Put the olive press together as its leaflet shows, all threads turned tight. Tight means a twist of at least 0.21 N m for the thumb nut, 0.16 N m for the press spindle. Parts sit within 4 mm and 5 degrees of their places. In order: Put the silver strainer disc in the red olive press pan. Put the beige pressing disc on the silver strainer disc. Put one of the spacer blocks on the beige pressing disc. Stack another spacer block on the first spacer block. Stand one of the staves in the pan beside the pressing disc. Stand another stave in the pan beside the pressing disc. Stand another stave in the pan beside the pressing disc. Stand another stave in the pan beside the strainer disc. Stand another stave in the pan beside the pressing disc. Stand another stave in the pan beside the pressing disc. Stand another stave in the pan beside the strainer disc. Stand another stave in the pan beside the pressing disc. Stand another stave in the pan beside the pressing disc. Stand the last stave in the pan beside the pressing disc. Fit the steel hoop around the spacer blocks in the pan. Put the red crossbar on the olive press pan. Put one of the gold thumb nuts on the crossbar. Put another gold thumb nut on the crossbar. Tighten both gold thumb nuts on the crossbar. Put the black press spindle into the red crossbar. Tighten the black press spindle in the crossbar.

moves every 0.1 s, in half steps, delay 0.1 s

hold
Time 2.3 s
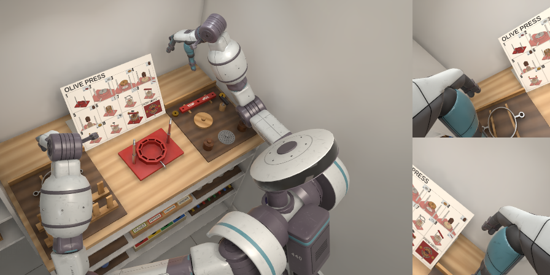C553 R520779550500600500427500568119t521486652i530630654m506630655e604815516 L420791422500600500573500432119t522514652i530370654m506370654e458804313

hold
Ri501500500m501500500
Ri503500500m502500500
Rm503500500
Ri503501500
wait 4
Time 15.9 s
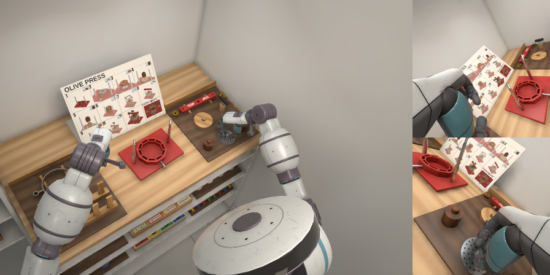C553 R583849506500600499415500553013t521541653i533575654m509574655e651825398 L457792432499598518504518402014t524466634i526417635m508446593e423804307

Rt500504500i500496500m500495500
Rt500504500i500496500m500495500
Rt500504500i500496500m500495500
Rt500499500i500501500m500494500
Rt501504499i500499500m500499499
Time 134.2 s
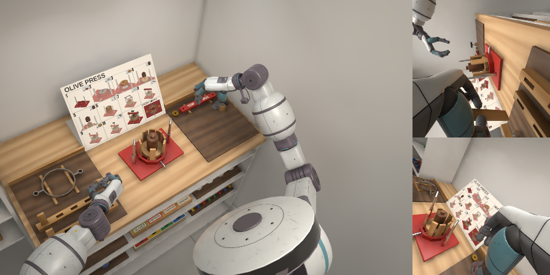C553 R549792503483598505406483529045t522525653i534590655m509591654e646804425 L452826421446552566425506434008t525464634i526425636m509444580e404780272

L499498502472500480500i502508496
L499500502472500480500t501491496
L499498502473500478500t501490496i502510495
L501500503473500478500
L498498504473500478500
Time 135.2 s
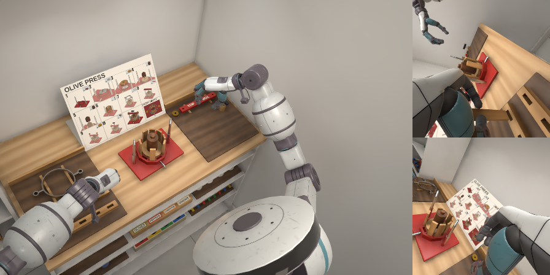C553 R549792503483598505406483529045t522525653i534590655m509591654e646804425 L452827420464584541426502433008t525464634i527426636m509444579e398759285

hold
Lm500500501
L502502501
L502508501502500501500
L500516500e500504500
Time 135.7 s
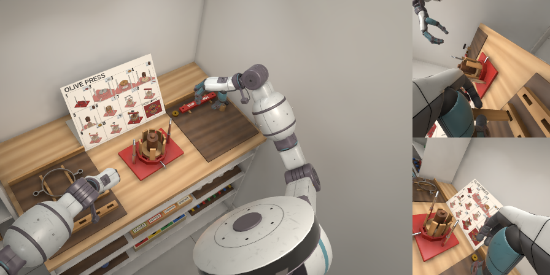C553 R549792503483598505406482529045t522525653i534590655m509591654e646804425 L452827421465584541426502433008t525463634i527425636m509444579e398759285

L500518500502502501500
L500514500
hold
hold
L500500500
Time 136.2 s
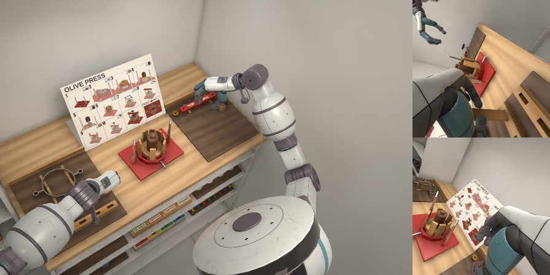C553 R549792503483598505406482529045t522525653i534590655m509591654e646804425 L452830420465584542426502433008t525463634i527425636m509444579e398760285

hold
L500502500
L500510500
L500520500t500496498i500504498
L500522500t500499499i500501499
L500518500t500501500i500499500
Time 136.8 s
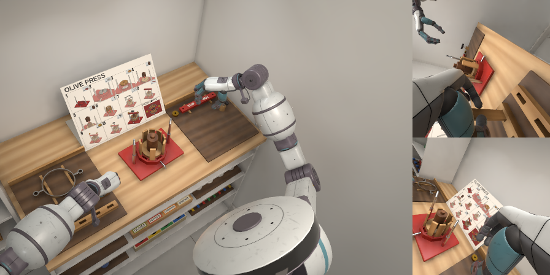C553 R549792503483598505406483529045t522525653i534590655m509591654e646804425 L452834420465584542426502433008t525464634i527425636m509444580e399762286

hold
L500504500t500501500i500498500
Lt500503500i499495500m500501504
Lt500506500i499492499m500500507
Lt500508500i499490499m500500507
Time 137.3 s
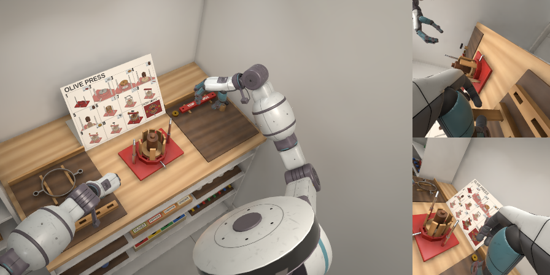C553 R549792503483598505406482529045t522525653i534590655m509591654e646804425 L452835420465584542426502433013t525467634i526420636m509445583e399763286

Lt500505499i499493499m500500507
Lm500501506
Lt499499500m500501505
L500496500
L500490500i500502500m500500502
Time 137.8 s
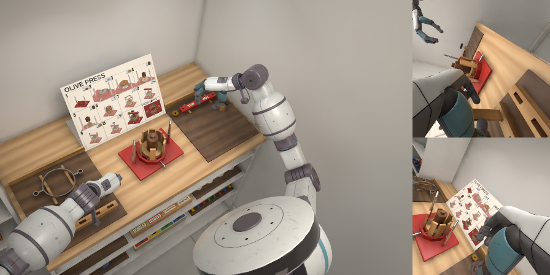C553 R549792503483598505406482529045t522525653i534590655m509591654e646804425 L452835420465584542426502433021t524471633i525414635m509446592e399763286

L500468500498500499500t500496500i500504500
L500444500495500496500t500498499i500502499
L496420503487500490500t500499500i500501500
L496412503478500481500t500501500
L497408507474500476500t500498499i500504499m500500498
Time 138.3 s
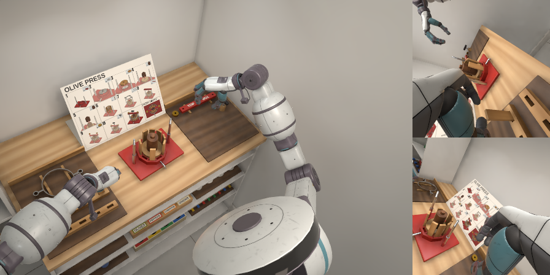C553 R549792503483598505406482529045t522525653i534590655m509591654e646804425 L452820420471589535426502433017t524469633i525416635m509446593e397751287

L497416507474500476500t500499500i500501500m499500500
L496432505478500481500t500499500
L494458504483500485500t500496499i500503499m500500499e500472518
L494498504485500486500t500499500i500500501m500500501
L496534505484500483500
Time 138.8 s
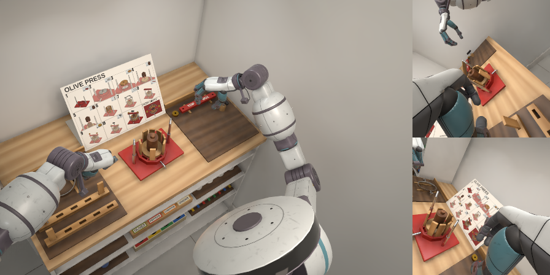C553 R549792503483598505406482529045t522525653i534590655m509591654e646804425 L452806421486597518426501433012t524465632i526419634m508446592e397742293

L496568505478498481500m500500501
L493580506476498480500i500499500
L496576505482500482500e510538531
L496562503488500488500
L500534500
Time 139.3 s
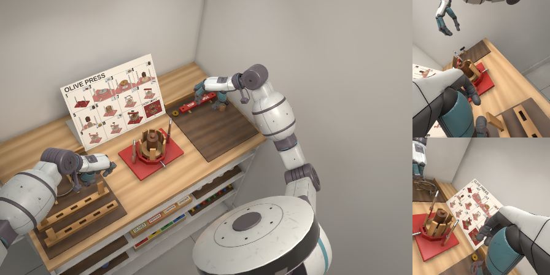C553 R549793503483598505406483529045t522525653i534590655m509591654e646804425 L451824421501600501426501433014t524466633i526418635m508446593e399752300

hold
hold
hold
L500510500499502502500
L500518500t500499500i500502500
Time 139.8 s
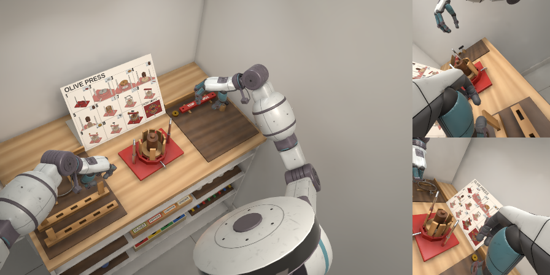C553 R549792503483598505406482529045t522525653i534590655m509591654e646804425 L451826421501600501426501433014t524466633i526418635m508446593e399752300

L500522500t500495500i500505500
L500518500
L500512500i501505500
Li501505500
Lt500499500i501505500
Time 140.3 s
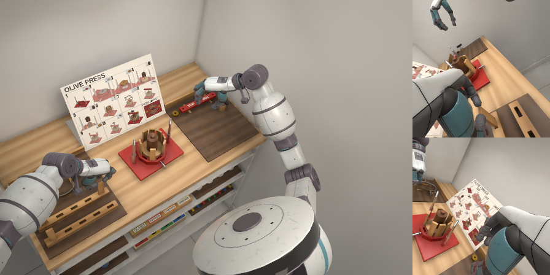C553 R549792503483598505406482529045t522525653i534590655m509591654e646804425 L451830421501600500426501433007t524462633i527423636m508446593e400755301

Lt500502499i500501499
Lt500499498i500502498m500500498
L500502500t500496498i500503497m500501496
hold
Lt501494499i501505499m500500496
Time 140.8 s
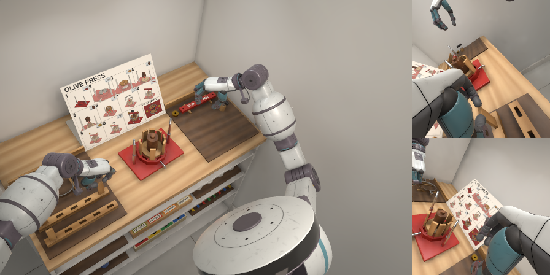C553 R549792503483598505406482529045t522525653i534590655m509591654e646804425 L451830421501600500426501433007t524463633i526424635m509446590e400755301

Li501506498m500500496
Lm500500496
L500498500m500500496
L500478500m500500496
L500456500e496476498
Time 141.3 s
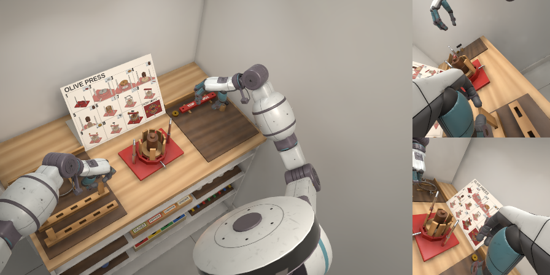C553 R549792503483598505406483529045t522525653i534590655m509591654e646804425 L452829421501600500426501433007t524463633i527424635m509446584e399754301

L499438502m500500496e495468497
L504438502e496470500
L516440512e498474513
L534440527498498499500m500498498e503470530
L558444541498498499500e509470551
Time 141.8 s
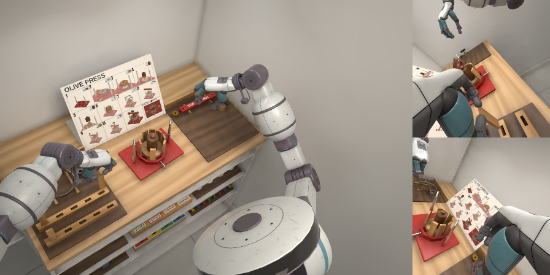C553 R549792503483598505406482529045t522525653i534590655m509591654e646804425 L455813423501600500426501433007t524463633i527424635m509446580e399746303

L580450551500496500500e516472565
L591454556500496500500e519472576
L592454557500496500500e525470578
L590458558500496500500e530472581
L589454560500496500500e534470583
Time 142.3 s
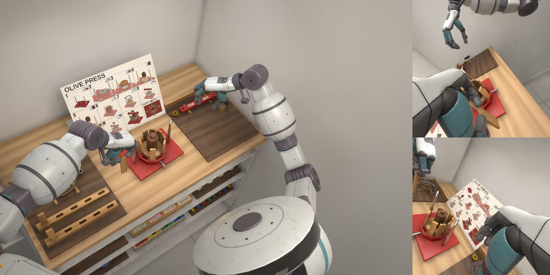C553 R549792503483598505406483529045t522525653i534590655m509591654e646804425 L477801437501600499429500430008t524463633i527424635m509444578e405739322

L587454564500496500500e538470582
L584458566500496500500e543474582
L577454572503496499500e546470580
L568462572503496499500
L553486565502496501500
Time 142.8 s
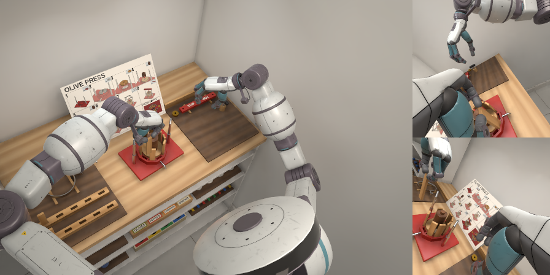C553 R549792503483598505406483529045t522525653i534590655m509591654e646804425 L498790454501600499431500428008t524463633i527424635m509444578e417731344

L540512556
L526554543e529526541
L519584531e522542528
L509604518e516554518
L506608512e513558510
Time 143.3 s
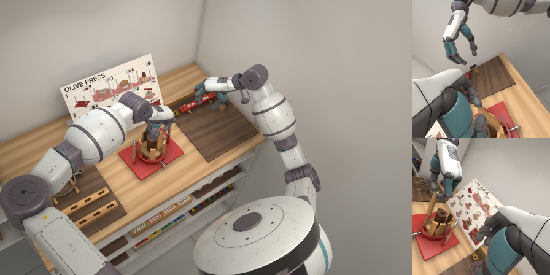C553 R549792503483598505406483529045t522525653i534590655m509591654e646804425 L505804465500600499432499427008t524463633i527424635m509444578e425739354

L502596505e509552504
L502572501e505540503
L500538500e503520499
hold
hold
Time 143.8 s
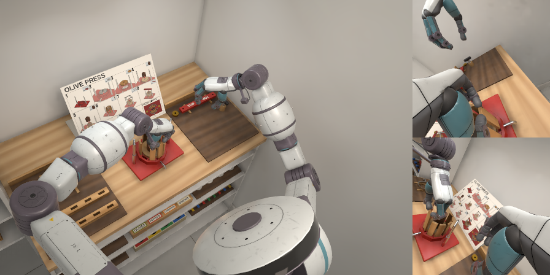C553 R549792503483598505406482529045t522525653i534590655m509591654e646804425 L505820466500600500432500427008t524463633i527424635m509444578e427747355

hold
hold
hold
L498508504497500501500
L500516504495498502500
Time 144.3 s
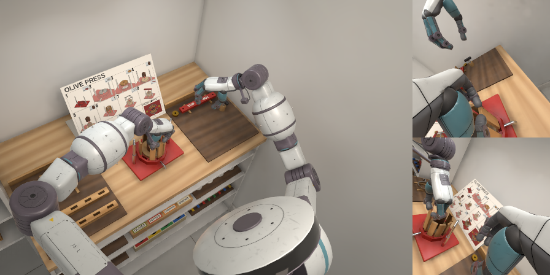C553 R549792503483598505406482529045t522525653i534590655m509591654e646804425 L505820466500600499432499427008t524463633i527424635m509444578e427747355

L500518504
L499514502
hold
hold
L500500500
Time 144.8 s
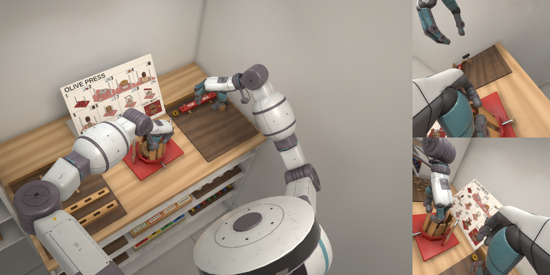C553 R549792503483598505406482529045t522525653i534590655m509591654e646804425 L505823466500600497433498426008t524463633i527424635m509444578e428749356

hold
hold
hold
L500506500
L500514500t500496498i500504498
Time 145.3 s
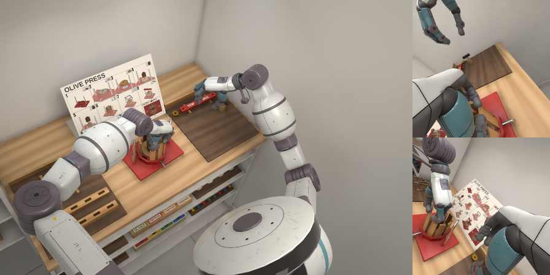C553 R549792503483598505406482529045t522525653i534590655m509591654e646804425 L505824466500600497433498426008t524463633i527424635m509444578e428749356

L500516500t500498499i500501499
L500512500t500501500i500499500
L500508500
Lt500502500i500499500
Lt500503500i499495500m500501505
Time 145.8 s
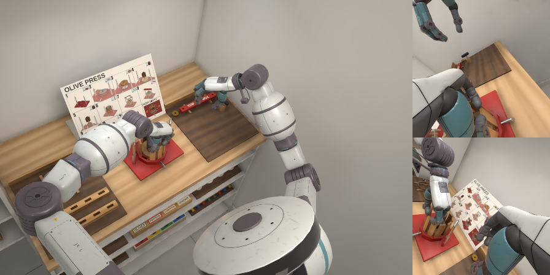C553 R549792503483598505406482529045t522525653i534590655m509591654e646804425 L505827466500600497433498426009t524464633i526424635m509444578e429751356

Lt500504500i499494500m500500507
L497498501t500502500m500500507
L498492499m500500508
L495470496m500500506
L487452490500502500500m500501506e484468488
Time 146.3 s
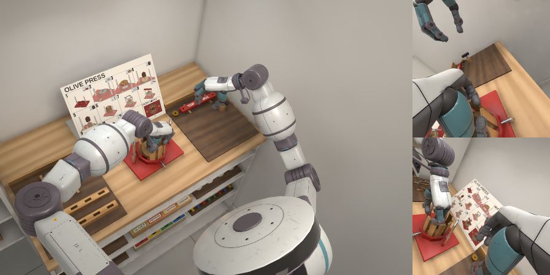C553 R549792503483598505406483529045t522525653i534590655m509591654e646804425 L505824466500600497433498426015t524466633i526418635m509445589e428750356

L465446470e466466468
L444456451500502500500e452474446
L424472435m500500501e442486426
L414478428501502498500e441492414
L412488425e444498409
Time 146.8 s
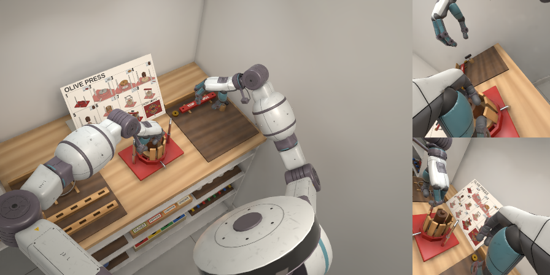C553 R549792503483598505406482529045t522525653i534590655m509591654e646804425 L490814454499600499431499427014t524466633i526418635m509446593e415743341

L412494425499502497500e448502409
L412498425498504499500e453502409
L410500424e458504407
L409498426e462504407
L409498426500502500500e469504406
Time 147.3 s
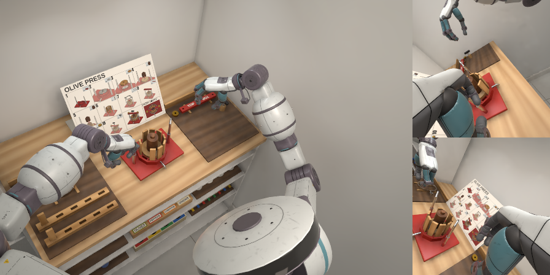C553 R549792503483598505406482529045t522525653i534590655m509591654e646804425 L467813435500600499430499429014t524466633i526418635m509446593e403744317

L412504425e473506408
L411502427498502499500e478502407
L412504425498502499500e480504411
L411502427e485502411
L411502427500502500500e489502415
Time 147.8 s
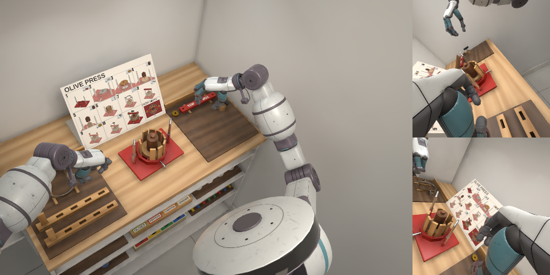C553 R549792503483598505406482529045t522525653i534590655m509591654e646804425 L444814415500600500429500430014t524466633i526418635m509446593e397745292

L410502428e495502418
L410506424498502499500e497502423
L411508427499504497500e498502426
L411512427e499502431
L414514430e503502437
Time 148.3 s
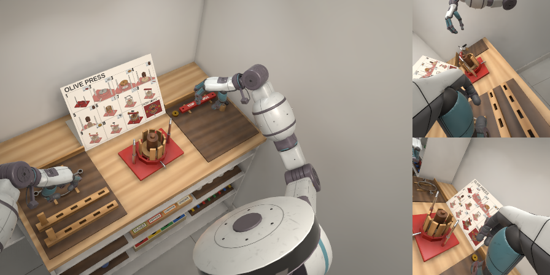C553 R549793503483598505406482529045t522525653i534590655m509591654e646804425 L420815397502600501427502432014t524466633i526418635m509446593e396746272

L422522436e505504447
L434534447499502502500e505508462
L458548467e504514482
L479548488e502516496
L494530499
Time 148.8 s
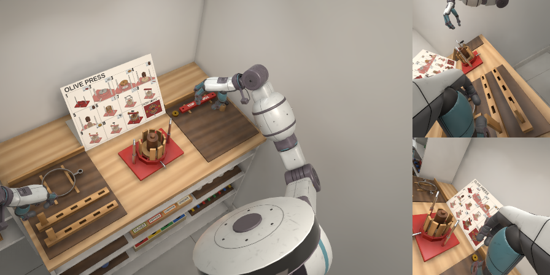C553 R549792503483598505406482529045t522525653i534590655m509591654e646804425 L406824386501600501426501432014t524466633i526418635m509446593e397748263

L501516498498500499500
hold
hold
hold
hold
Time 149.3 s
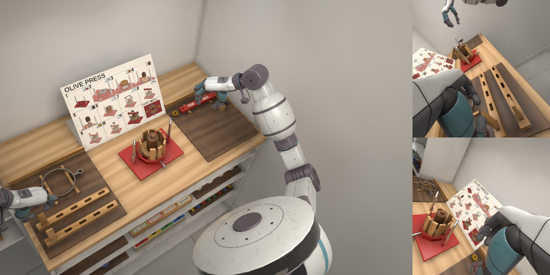C553 R549792503483598505406482529045t522525653i534590655m509591654e646804425 L406826385502600500426501432014t524466633i526418635m509446593e397749263

L498508504
L496516503t500498500i500502500
L497522501t500495500i501505500
L500518500502500501500
L502512501i501505500
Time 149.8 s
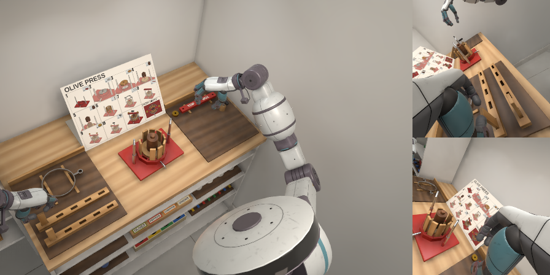C553 R549792503483598505406483529045t522525653i534590655m509591654e646804425 L405829386502600500426501432009t524463633i526421636m509446593e397751264

Li501505500
L500502500t500499500i500505500
Lt500502499i500501499
Lt500499498i500502498m500500498
Lt501496498i501504497m500501496
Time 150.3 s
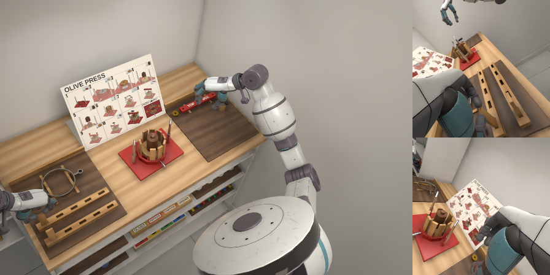C553 R549792503483598505406482529045t522525653i534590655m509591654e646804425 L406830386501600501426501432008t524463633i527425635m509446593e397751264

hold
Lt501494498i501505498m500500496
Lt500494498i501506498m500500496
Lm500500496
L500496500m500500496
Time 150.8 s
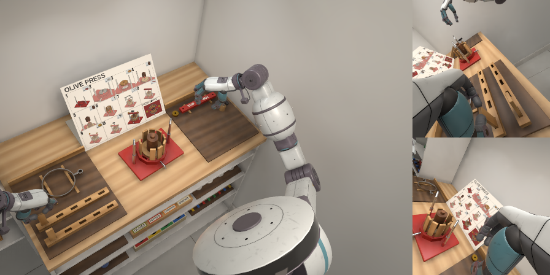C553 R549792503483598505406482529045t522525653i534590655m509591654e646804425 L406830386501600501426501432007t524463633i527425635m509446586e397751264

L500478500
L500456500m500500496
L502442501e498474495
L503440504m500500496
L510438516500496500500
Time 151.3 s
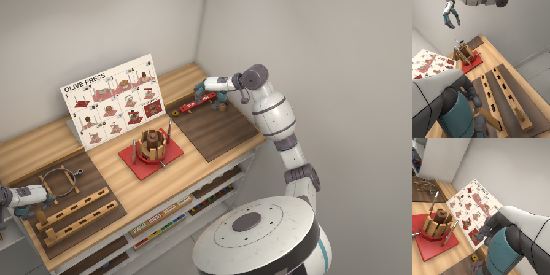C553 R549792503483598505406482529045t522525653i534590655m509591654e646804425 L406819386501600501426501432007t524463633i527425636m509446581e396747263

L524442534498492499500m500499498
L542450555498488499500
L555458575497486501500e494482555
L563468585499484502500e495482566
L566474589500484500500e497484572
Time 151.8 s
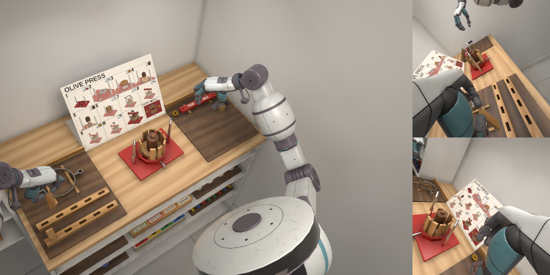C553 R549792503483598505406483529045t522525653i534590655m509591654e646804425 L417807401501600499434500425008t524463633i527425636m509445579e395743273

L566480589500484500500e500488575
L567482587502486501500e503488579
L566484589502486501500e506486580
L568484590502484501500e510484582
L569488588500484500500e512484586
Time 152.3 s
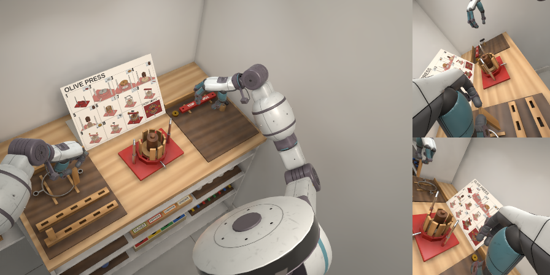C553 R549792503483598505406483529045t522525653i534590655m509591654e646804425 L434803423501600499445499416008t524463633i527425636m509445579e397739295

L569486588502484501500e516484587
L567484587502484501500e521482587
L569482588502484501500e526480590
L568478585500486500500e530478590
L571478584500486500500e533478589
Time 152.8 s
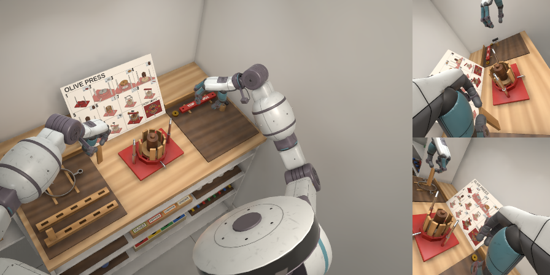C553 R549792503483598505406483529045t522525653i534590655m509591654e646804425 L453798446501600498457499410008t524463633i527425636m509445579e403734318

L569472584502484501500e538474587
L571470583502484501500e541472586
L571468580502484501500e546472584
L572478576499484502500e551478584
L566492571501486503500e550484577
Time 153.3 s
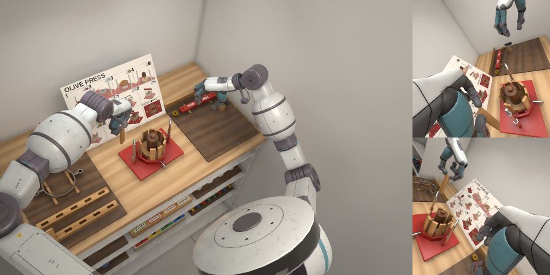C553 R549792503483598505406483529045t522525653i534590655m509591654e646804425 L471791467501600497470498405008t524463633i527425636m509445579e415727341

L559516563502486501500e546498566
L546552548502486501500e539518554
L534578536502486501500e533530542
L520600523500486500500e523544531
L509608513500486500500e516550523
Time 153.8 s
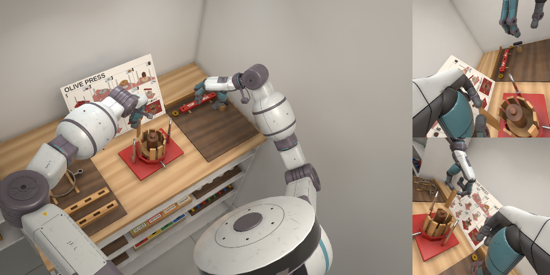C553 R549792503483598505406483529045t522525653i534590655m509591654e646804425 L483805479501600497483497402008t524463633i527425636m509445579e425732354

L504594506502488501500e509546513
L503568504502492501500e508534506
L502536501
hold
hold
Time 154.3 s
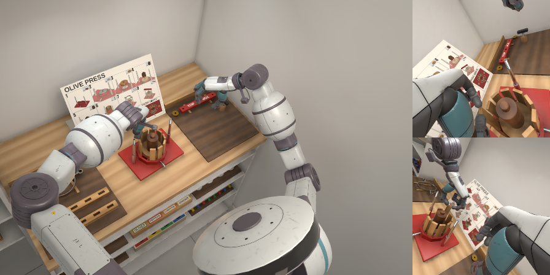C553 R549792503483598505406482529045t522525653i534590655m509591654e646804425 L483820480501600497489497401008t524463633i527425636m509445579e427739357

hold
L498510499
L499516497503500499500
L499520497
L499514497
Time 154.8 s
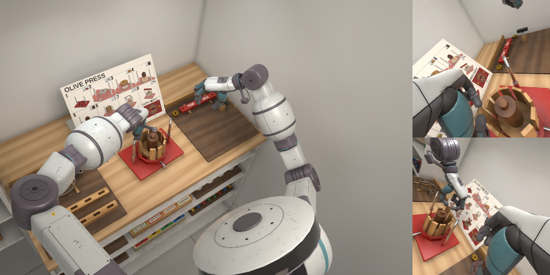C553 R549792503483598505406483529045t522525653i534590655m509591654e646804425 L483823479501600498489499401008t524463633i527425636m509445579e427741356

L500508500
hold
hold
hold
L498508499
L498514499t501496499i501504498m500499500
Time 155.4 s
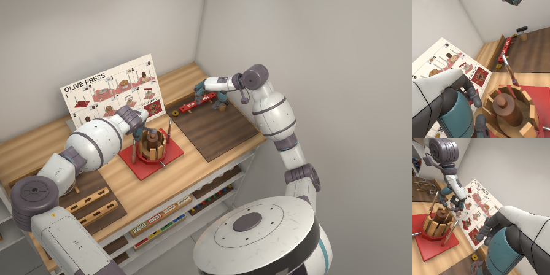C553 R549792503483598505406482529045t522525653i534590655m509591654e646804425 L483824479501600498489499401008t524463633i527425636m509445579e427742356

L500516500t500499499i500502499m500499500
L502512501t500501500i500499500m500501500
Lm500501500
L500504500t500501500i500498500
Lt500503500i499495500m500500505
